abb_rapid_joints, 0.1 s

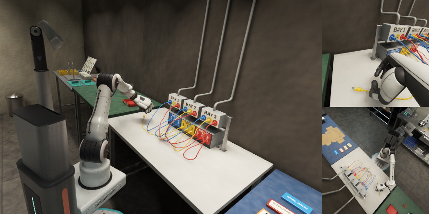R joints -27 27 89 -70 62 113, 763 191 83, 43 16 -89, 41 -91 4, 4, tips 24 48 155, 25 85 157, 9 61 105, -14 57 94, -30 56 84. Torso joints 372. Base. Camera -457 -654 686, 81 47 -35, 52 -85 9
MoveAbsJ [-26.8,26.7,88.5,-70.2,62.3,113.5], vmax, fine, tool0;
g_MoveTo 4.4;
Set_thumb [24.3,47.7,154.8];
Set_index [25.3,85.5,156.7];
Set_middle [9.3,61.3,104.8];
Set_ring [-14.1,57.1,94.0];
Set_little [-30.3,55.7,84.2];
Set_torso [372.2];
Set_base [0.0,0.0,0.0];

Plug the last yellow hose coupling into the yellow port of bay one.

MoveAbsJ [-26.2,29.3,89.3,-68.1,53.6,115.1], vmax, fine, tool0;
g_MoveTo 4.7;
Set_thumb [24.6,47.1,154.4];
Set_index [24.6,85.9,156.5];
Set_middle [9.2,61.4,105.0];
Set_ring [-14.2,57.2,94.0];
Set_little [-29.9,55.7,83.8];
